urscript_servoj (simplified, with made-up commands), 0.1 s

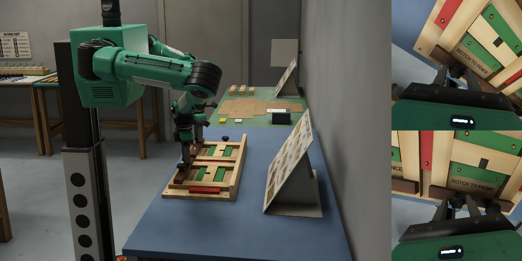R joints 84 13 -124 123 -117 64 -85, 330 -21 80, 1 1 -100, 38 -93 -1, 46. L joints 49 63 -88 134 51 -78 103, 334 254 81, 0 -1 -100, 47 -88 1, 46. Torso joints 798. Base. Camera 679 -1617 681, -18 94 -29, 98 18 -3
right: servoj([1.4674, 0.2353, -2.1626, 2.1432, -2.0386, 1.1231, -1.4804])
right: rq_move(149)
left: servoj([0.8514, 1.0992, -1.5443, 2.3382, 0.8971, -1.3632, 1.7909])
left: rq_move(148)
set_torso([0.798])
set_base([0.000, 0.000, 0.0000])

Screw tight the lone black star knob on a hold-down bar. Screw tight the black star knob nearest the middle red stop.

right: servoj([1.5453, 0.1759, -2.2373, 2.1437, -2.0169, 1.0399, -1.9571])
left: servoj([0.7662, 1.0970, -1.4490, 2.3394, 0.8856, -1.3949, 2.2975])
